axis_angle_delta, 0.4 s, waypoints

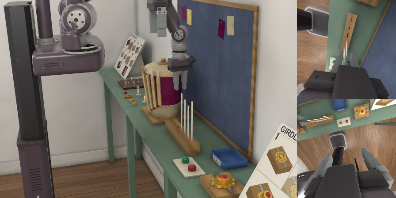R 314 -260 525, 0 0 -100, 0 -100 0, 94. L 471 14 246, 0 1 -100, 100 8 0, 24. Base. Camera -20 -1634 726, 20 93 -30, 98 -22 -3

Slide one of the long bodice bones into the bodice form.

right position: 0.0 0.0 0.0
left position: 0.1 -1.1 -0.3; rotation: -0.25 0.14 -0.96 2.1
base: 0.0 0.0 0.0
